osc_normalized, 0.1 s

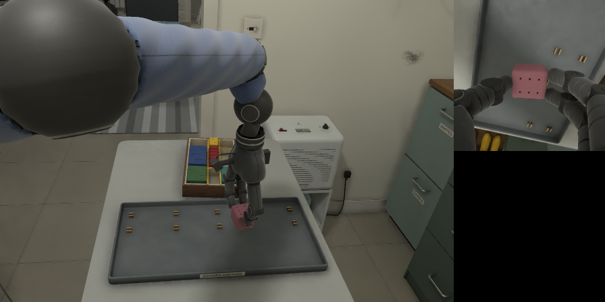R 848 -206 107, 1 0 -100, -3 100 0, 43, tips 0 -33 176, 15 32 178, -15 32 178. Base. Camera 574 -820 677, 29 80 -53, 95 -31 6

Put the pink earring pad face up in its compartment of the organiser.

[0.033, 0.131, 0.044, -0.002, 0.002, -0.025, 0.63, 0.000, 0.000, 0.000, 0.000, 0.000, 0.000, 0.000, 0.000, 0.000, 0.000, 0.000, 0.000]
